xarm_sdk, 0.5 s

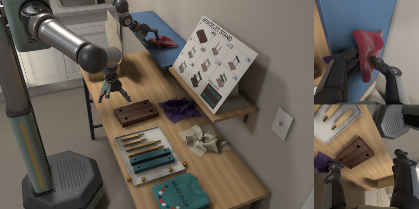R 360 -248 206, 12 22 -97, -88 48 0, 126, tips 0 -76 145, 23 74 147, 0 74 147, -23 74 147. L 694 20 358, 77 0 -64, 64 0 77, 14, tips 0 16 145, 23 -15 146, 0 -15 146, -23 -14 146. Base. Camera 67 -1433 1113, 32 72 -61, 92 -39 3
right.set_servo_cartesian([360.1, -247.8, 205.7, -179.7, 14.6, -118.6])
right.set_gripper_position(850)
right.move_thumb(0.0, -75.7, 145.2)
right.move_index(23.0, 74.3, 147.0)
right.move_middle(0.0, 74.1, 146.9)
right.move_ring(-23.0, 74.2, 146.7)
left.set_servo_cartesian([693.9, 20.5, 358.5, 130.0, -0.2, 90.0])
left.set_gripper_position(92)
left.move_thumb(0.0, 16.5, 144.6)
left.move_index(23.0, -14.8, 146.1)
left.move_middle(0.0, -14.9, 146.1)
left.move_ring(-23.0, -14.2, 146.0)
base.move(0.0, 0.0, 0.0)

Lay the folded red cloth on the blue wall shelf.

right.set_servo_cartesian([360.0, -247.8, 205.7, -179.7, 14.6, -118.6])
right.move_thumb(0.0, -75.3, 145.3)
right.move_index(23.0, 73.4, 147.1)
right.move_middle(0.0, 74.0, 147.0)
right.move_ring(-23.0, 74.1, 146.8)
left.set_servo_cartesian([696.3, 20.0, 361.8, 130.0, -0.2, 90.0])
left.set_gripper_position(242)
left.move_thumb(0.0, 25.0, 145.0)
left.move_index(23.0, -26.1, 147.0)
left.move_middle(0.0, -28.0, 146.4)
left.move_ring(-23.0, -25.4, 146.7)
